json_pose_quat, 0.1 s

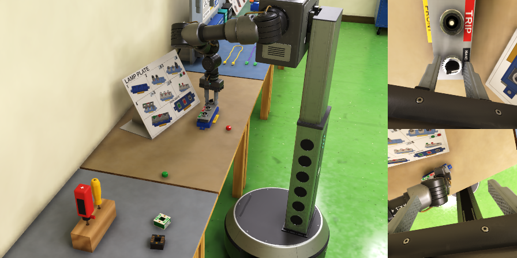R 452 -51 502, 0 0 -100, -14 -99 0, 110. L 381 34 64, 0 0 -100, 99 -11 0, 37. Base. Camera -379 1968 1166, 35 -78 -52, -92 -40 0
{"right": {"position": [0.452, -0.051, 0.502], "rotation": [0.002, -0.997, 0.073, 0.000], "gripper": 0.110}, "left": {"position": [0.381, 0.034, 0.064], "rotation": [0.001, -0.745, -0.667, 0.001], "gripper": 0.037}, "base": [0.000, 0.000, 0.000]}

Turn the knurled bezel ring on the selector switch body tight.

{"right": {"position": [0.452, -0.050, 0.502]}, "left": {"rotation": [0.001, -0.561, -0.828, -0.001]}}
